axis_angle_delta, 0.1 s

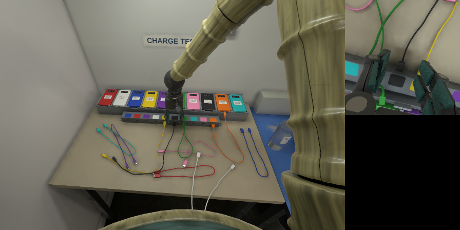R 710 -141 880, -1 0 -100, 26 96 0, 55. Base. Camera 131 -16 1495, 70 -14 -70, -19 -98 0

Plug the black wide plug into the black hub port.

position: 0.3 2.1 3.9; rotation: 0.05 0.18 0.98 3.1; gripper: 6.3
base: 0.0 0.0 0.0
